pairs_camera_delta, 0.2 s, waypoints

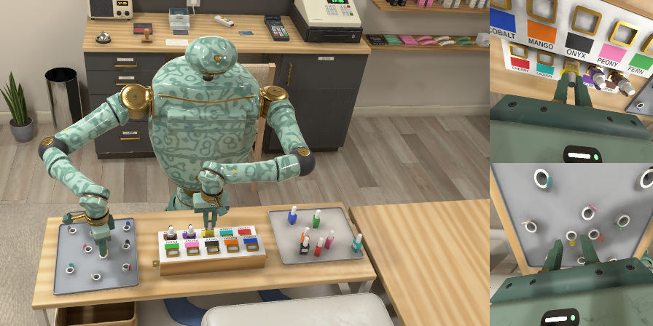R -451 263 1545, -9 78 62, -43 -59 68, 34. L -115 198 1613, -9 78 62, -98 6 -21, 14. Base. Camera 1268, 9 -78 -62

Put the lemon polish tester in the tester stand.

R: position x=+0 y=+2 z=+2 rotation rx=-0.3 ry=+1.9 rz=+1.6 | L: position x=+1 y=+0 z=+0 grip=-14 | base forward=+0 left=+0 turn_left=+0.0
